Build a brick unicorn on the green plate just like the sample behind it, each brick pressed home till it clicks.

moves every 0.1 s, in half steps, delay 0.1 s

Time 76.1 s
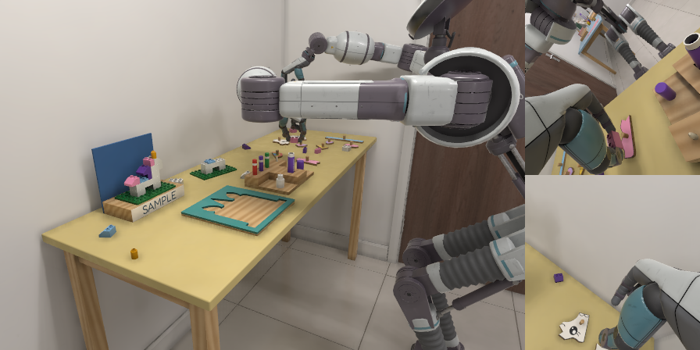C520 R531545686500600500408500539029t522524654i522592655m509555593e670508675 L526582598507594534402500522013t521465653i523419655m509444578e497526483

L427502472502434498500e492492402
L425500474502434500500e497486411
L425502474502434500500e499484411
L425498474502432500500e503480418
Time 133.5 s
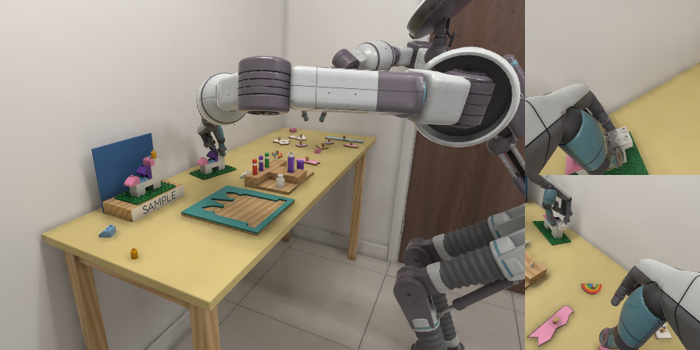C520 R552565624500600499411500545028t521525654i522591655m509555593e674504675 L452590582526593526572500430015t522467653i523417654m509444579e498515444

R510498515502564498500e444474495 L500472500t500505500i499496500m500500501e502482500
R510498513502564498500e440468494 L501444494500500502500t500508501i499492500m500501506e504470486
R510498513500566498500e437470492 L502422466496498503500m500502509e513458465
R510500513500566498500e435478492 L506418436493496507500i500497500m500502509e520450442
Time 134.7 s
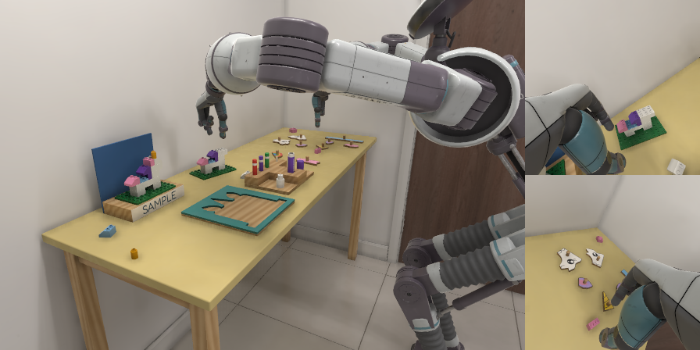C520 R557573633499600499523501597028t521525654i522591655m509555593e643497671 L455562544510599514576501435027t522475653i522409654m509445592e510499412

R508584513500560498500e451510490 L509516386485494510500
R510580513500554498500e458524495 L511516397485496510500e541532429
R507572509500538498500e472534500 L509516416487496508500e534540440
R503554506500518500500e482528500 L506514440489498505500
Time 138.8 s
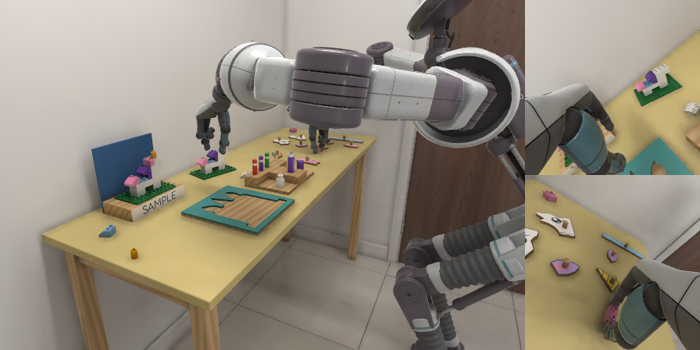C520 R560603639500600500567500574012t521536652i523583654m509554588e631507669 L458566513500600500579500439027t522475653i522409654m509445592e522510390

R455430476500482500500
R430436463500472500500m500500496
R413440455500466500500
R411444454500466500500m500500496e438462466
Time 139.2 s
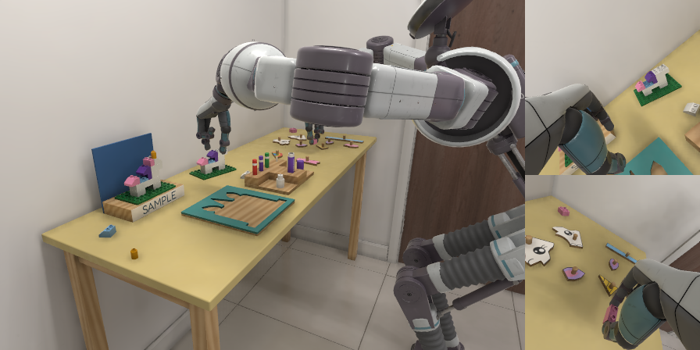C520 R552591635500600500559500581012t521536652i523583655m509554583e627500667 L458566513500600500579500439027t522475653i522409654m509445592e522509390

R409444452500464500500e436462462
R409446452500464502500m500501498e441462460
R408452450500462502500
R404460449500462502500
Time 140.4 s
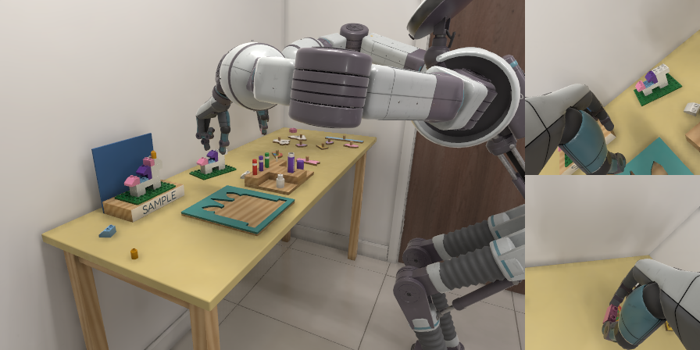C520 R495572604501600500482500598012t521536652i523583655m509555579e590489641 L458566513500600500579500439027t522475653i522409654m509445592e522509390

R398512449499458504500
R398512447499458504500
R398516447500460502500e452520451
R402516449499460504500
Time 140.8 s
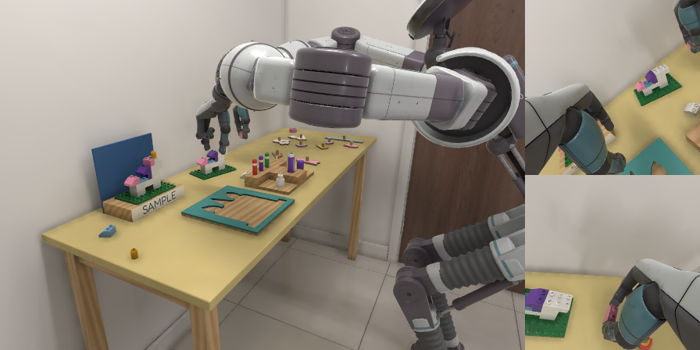C520 R474574593501600500456500590012t521536652i523583655m509555579e579493631 L458566513500600500579500439027t522475653i522409654m509445592e522509390

R403516451499462504500
R421520460498468504500t502512498
R445528473499478504500
R471528488499488504500
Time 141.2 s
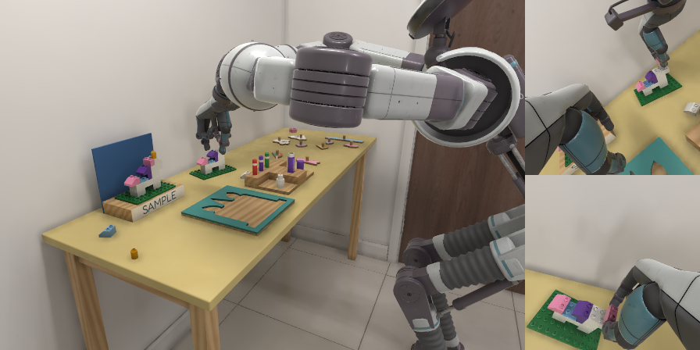C520 R456577582501600500434501575012t521536653i523583655m509555579e570498621 L458566513500600500579500439027t522475653i522409654m509445592e522509390

hold
R498504502
hold
hold
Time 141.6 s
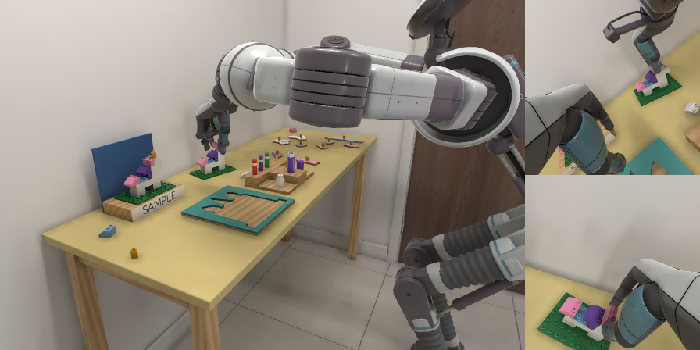C520 R452580580500600500430500572012t522536653i523583655m509555579e568501620 L458566513500600500579500439027t522475653i522409654m509445592e522509390

R502504500500502500500
R502506500
R502506500500502500500
R500506502
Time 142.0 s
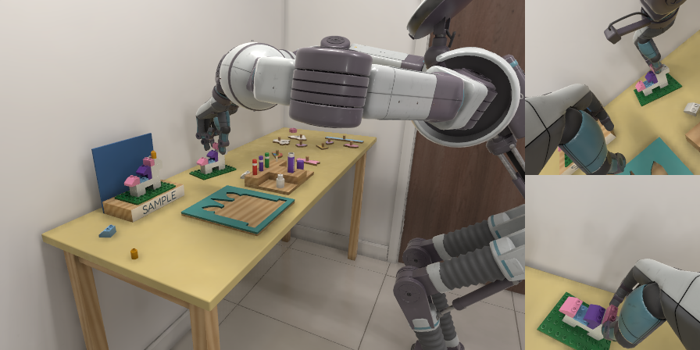C520 R452581580500600500431500572012t522536653i523583655m509555579e568501620 L458566513500600500579500439027t522475653i522409654m509445592e522509390

R500506502
R500506502
R500504502
hold
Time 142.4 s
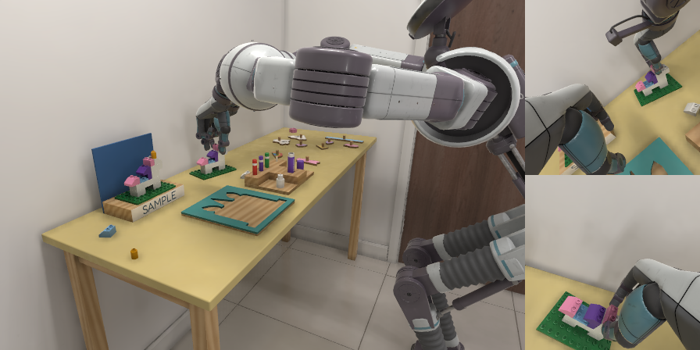C520 R452582581500600500431500572012t522536653i523582655m509555579e568502620 L458566513500600500579500439027t522475653i522409654m509445592e522509390

hold
R500508500t503521493i503480494
R500514500t504527490i504474491
R500518500t504527490i504473491
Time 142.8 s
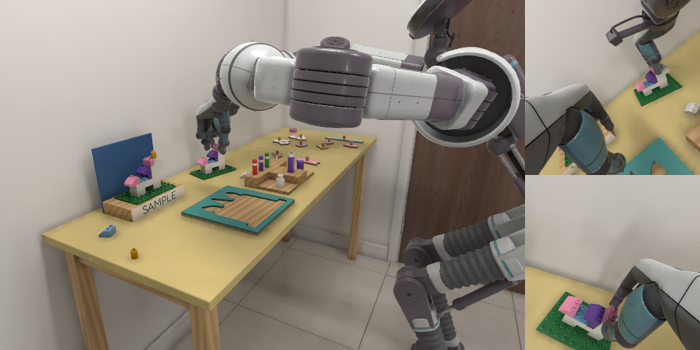C520 R452582581500600500431500573012t522536653i523582654m509555579e568502620 L458566513500600500579500439027t522475653i522409654m509445592e522509390

R500518502t503528491i504472491
R500516502
hold
hold
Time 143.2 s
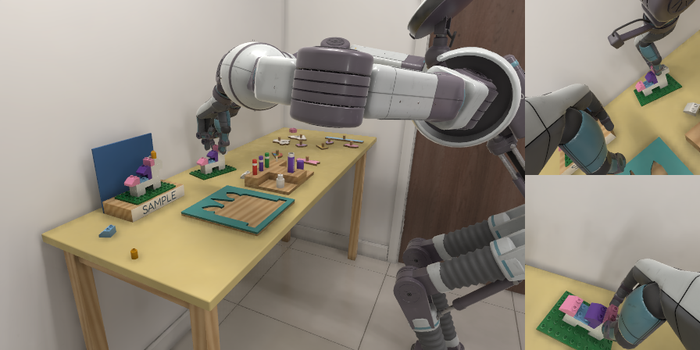C520 R452583581499600500431499572011t522537653i523582654m509555579e568503620 L459566513500600500579500439027t522475653i522409654m509445592e522509390

R500510502t503521494i504479494 Lt500501500i500499500
R500506502t501507498i501493498
R500504502t500499500i499500500
Ri499501500
R500502500i500501500
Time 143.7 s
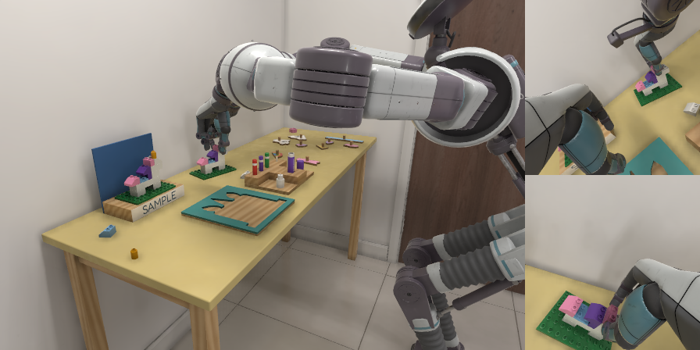C520 R452583581500600500431500572014t522534653i523583655m509555579e568503620 L458566513500600500579500439029t522476653i522408654m509445592e522509390

R500496500t500500499i500501500 L502500502500496502500
R500472500t500498500i500503500 L506498513500484502500
R501446504t500492500i499507500m500499504 L513494528500468500500
R508422517500494500500m500499508 L521490543500450500500
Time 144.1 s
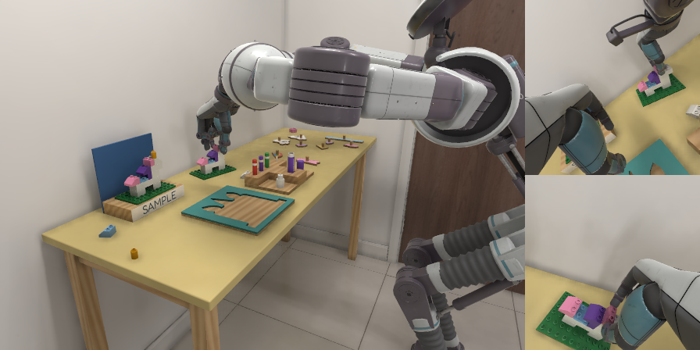C520 R452580581500600500431500573017t522533653i523586655m509555579e568502620 L459566515500600500583500444029t522476653i522408654m509445592e522509391

R518412535500488500500i500503500m500498509 L528490552500438500500
R524404547498482500500i500499500m500500508 L529490558500434502500e452460591
R528406552498480500500i500499500m500501506 L529490558498432502500e450456606
R529406556500480500500 L529492558498432502500e453452615
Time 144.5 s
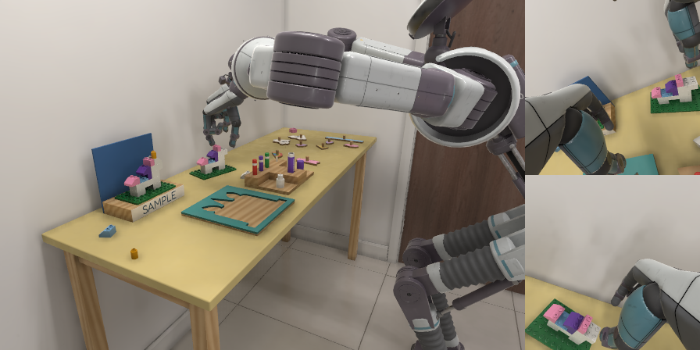C520 R456563588500600500425500566025t522526653i522590655m509554590e575494626 L464564525500600501599500483029t522476653i522408654m509445592e514504403

R531412558500478500500 L529496558498430500500
R536420567500476500500e568468555 L527496558498430500500
R540434578498472500500m500500501e575480562 L529500558498432500500
R547460591498468500500 L529510558498432500500
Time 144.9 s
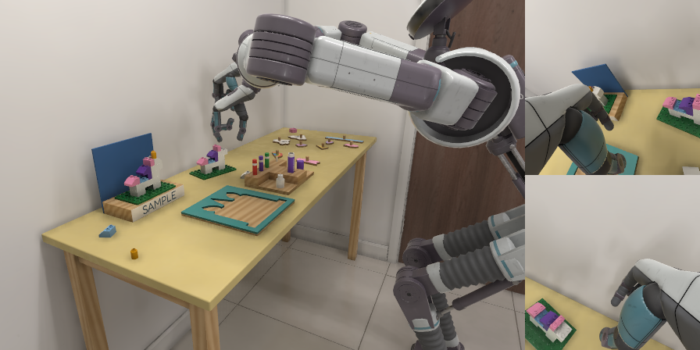C520 R462546600500600501416499553026t522526653i522590655m509554592e587486637 L469563536500600501595500530029t522476653i522408654m509445592e505496426

R550484597500464500500 L529524558498432500500e477490634
R552502599500464500500 L529546558496430498500e486480639
R552510597498464500500 L527560558496430499500e498466641
R550512595498466500500 L527576558498432500500e500486637
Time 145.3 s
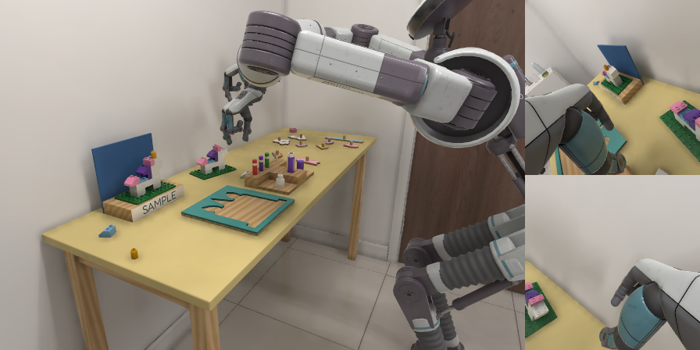C520 R472542619500600501405500531026t522526653i522590655m509554593e603489651 L475570547500600501571499571029t522476653i522408654m509445592e500493452

R547516589500468500500 L527586556500434500500e503502630
R537514571500474500500 L526594552500436500500e501528615
R526512550500480500500 L522594545500442500500e503534599
R513506524 L514580530500462498500e505526573
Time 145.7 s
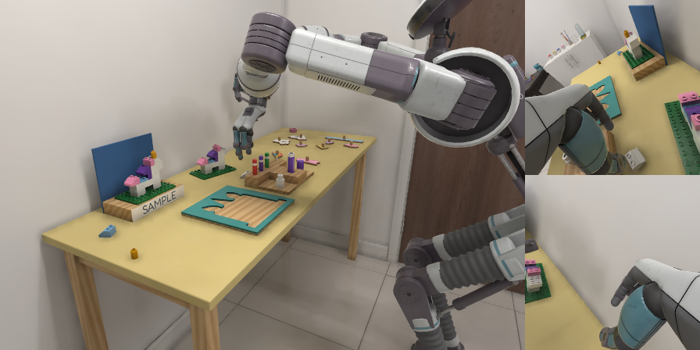C520 R480545635500600500401500511026t522526653i522590655m509554593e617496661 L480587558500600500532500595029t522476653i522408654m509445592e501493477

L506558515500480498500e505514543
L501528504
hold
hold
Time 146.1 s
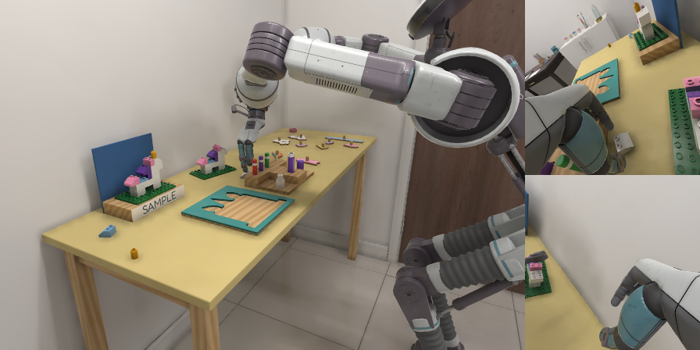C520 R481545637500600500400500508026t522526653i522590655m509554593e619498663 L482597562500600500519500598029t522476653i522408654m509445592e501497488

L500500500
hold
L496510498t500497500i500502500
R500500500 L491526495t500496500
